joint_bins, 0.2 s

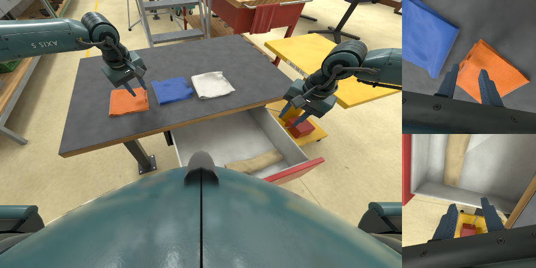R joints 107 64 -115 113 -91 73 -91, 433 -292 851, 11 3 -99, 64 76 9, 40. L joints 102 45 -107 93 -92 70 -92, 549 228 877, 25 -2 -97, -61 77 -18, 35. Torso joints 306. Base. Head 0 54. Camera 102 0 1224, 58 0 -81, 0 -100 0

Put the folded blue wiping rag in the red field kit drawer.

131 133 131 121 132 130 98 93 125 110 125 112 122 125 113 80 128 128 128 128 128 128
